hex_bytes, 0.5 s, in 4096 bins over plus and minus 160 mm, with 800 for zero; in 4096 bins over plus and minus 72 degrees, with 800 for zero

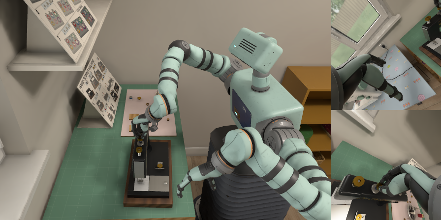R -76 694 773, 0 100 0, -88 0 47, 5, tips 13 30 104, 20 48 105, 5 48 105. L 109 624 472, 0 100 0, 98 0 18, 81, tips 13 10 103, 18 -89 104, 3 -90 105. Base. Camera 966, 2 59 81, 100 -3 0

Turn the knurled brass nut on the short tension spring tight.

7F47FC7A7806802469EB48008008008017EB80080C80280780B7FF7FC800800800000800800800800800800800800800800800800
